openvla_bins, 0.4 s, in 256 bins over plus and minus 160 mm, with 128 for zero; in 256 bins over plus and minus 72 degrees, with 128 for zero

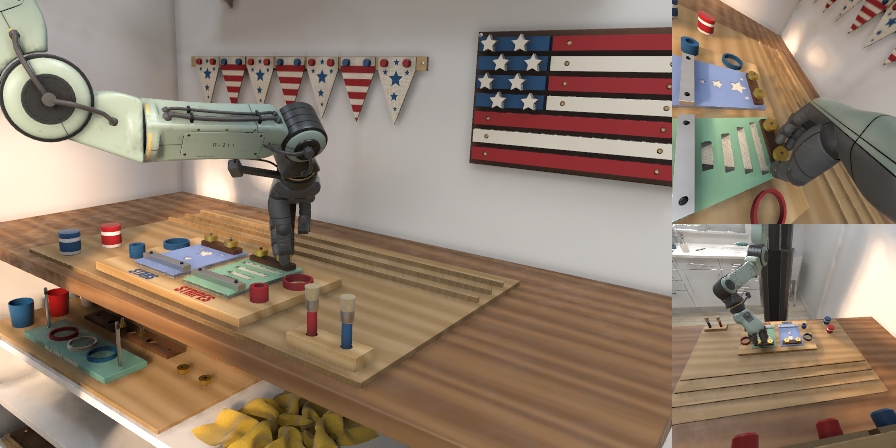R -93 50 1081, -2 96 28, -11 -28 95, 30, tips 20 31 149, 31 80 150, 9 81 150, -13 49 80. Base. Camera 380, 2 -97 -24

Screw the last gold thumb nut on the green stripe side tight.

128 128 128 129 75 115 56 128 131 128 128 125 128 128 126 128 128 128 128 128 128 128
